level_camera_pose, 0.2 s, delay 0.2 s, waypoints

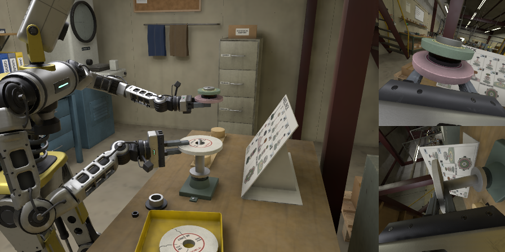R -15 378 911, 97 0 23, 0 100 0, 13. L 80 326 1290, 100 -4 -4, -4 0 -100, 69. Base. Camera 544, 0 32 95, 100 1 0
R496594478597500523500600500013 L520581573600496496496500400069 B500500500

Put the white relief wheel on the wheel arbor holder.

R496612478597499523501600500000 L520581573600495496496500400059
